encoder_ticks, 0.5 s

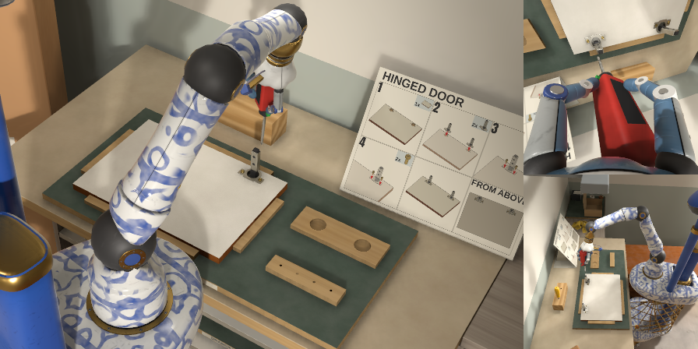R joints 27 26 42 92 -4 56 -48, 563 104 262, 15 28 -95, 48 82 32, 42, tips 0 -27 146, 23 17 145, -28 15 145. Torso joints 576. Base. Camera -597 -817 1411, 57 46 -68, 65 -76 4
2355,2348,2526,3097,2008,2684,1507,42,0,-27,146,23,17,145,-28,15,145,576,0,0,2048

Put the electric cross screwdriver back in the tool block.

2004,2506,2315,2794,1866,2733,2090,27,-1,-9,138,-17,0,118,18,2,115,576,0,0,2048
